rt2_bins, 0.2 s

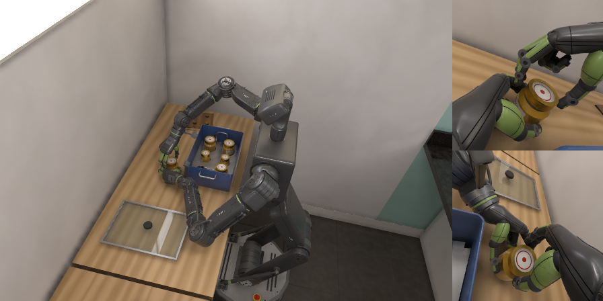R 516 -74 93, -1 -1 -100, 45 89 -1, 67, tips 15 6 124, 24 88 125, 6 87 125, -10 40 66, -21 40 60. L 511 -74 41, 19 -88 -44, -98 -21 0, 61, tips 15 -10 124, 24 -86 126, 7 -86 125, -10 -43 56, -22 -42 51. Base. Camera 87 1121 1348, 9 -73 -68, -97 -20 9

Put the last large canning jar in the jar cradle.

0 128 128 128 128 128 179 79 128 128 128 128 128 128 128 128 128 128 128 128 128 128 128 128 128 128 128 128 128 132 129 128 127 128 128 128 128 128 128 128 128 128 128 128 128 128 128 128
